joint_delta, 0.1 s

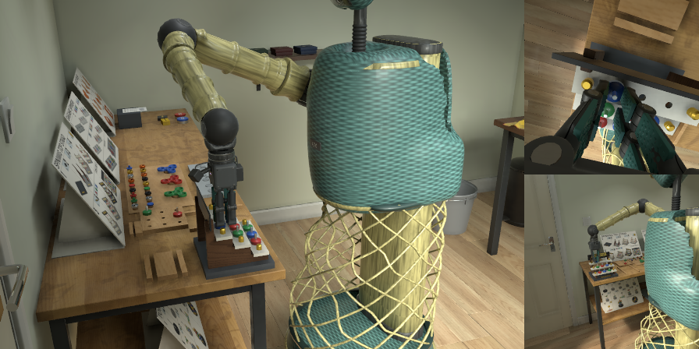R joints 115 4 70 101 -67 -69 -82, 600 226 135, 1 0 -100, -18 -98 0, 19. Torso joints 542. Base. Camera 1031 1366 711, -40 -84 -36, -90 44 -3

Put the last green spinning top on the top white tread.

R502501502500503498499500 B500500500
